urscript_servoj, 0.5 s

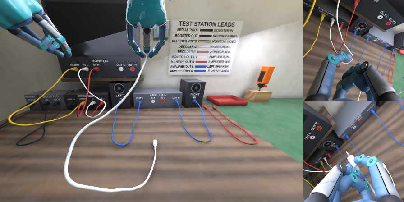R joints 117 31 -87 105 -105 78 98, 475 14 1086, 64 4 -77, -77 -6 -64, 0, tips 0 18 96, 10 0 122, 0 -16 68, -10 0 122. L joints 108 86 -93 130 -104 52 56, 474 244 1088, 62 -22 -75, 70 -26 66, 0, tips 0 -18 96, 15 0 123, 0 16 68, -15 0 123. Torso joints 426. Base. Head 0 20. Camera 170 0 1059, 94 0 -35, 0 -100 0
servoj([2.0389, 0.5413, -1.5128, 1.8245, -1.8390, 1.3685, 1.7136]) # right
rq_move(255) # right
set_thumb([0.000, 0.018, 0.096]) # right
set_index([0.010, 0.000, 0.122]) # right
set_middle([0.000, -0.016, 0.068]) # right
set_ring([-0.010, 0.000, 0.122]) # right
servoj([1.8857, 1.5051, -1.6246, 2.2737, -1.8078, 0.9157, 0.9751]) # left
rq_move(255) # left
set_thumb([0.000, -0.018, 0.096]) # left
set_index([0.015, 0.000, 0.123]) # left
set_middle([0.000, 0.016, 0.068]) # left
set_ring([-0.015, 0.000, 0.123]) # left
set_torso([0.426])
set_base([0.000, 0.000, 0.0000])
set_head([0.0017, 0.3516])

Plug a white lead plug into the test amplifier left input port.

servoj([1.8278, 0.4597, -1.6379, 1.6374, -2.0572, 1.1898, 1.6550]) # right
set_thumb([0.000, 0.024, 0.085]) # right
set_index([-0.008, 0.000, 0.111]) # right
set_middle([0.000, -0.017, 0.078]) # right
set_ring([0.008, 0.000, 0.111]) # right
set_thumb([0.000, -0.023, 0.085]) # left
set_index([0.016, 0.000, 0.124]) # left
set_middle([0.000, 0.017, 0.077]) # left
set_base([0.000, 0.000, -0.0001])
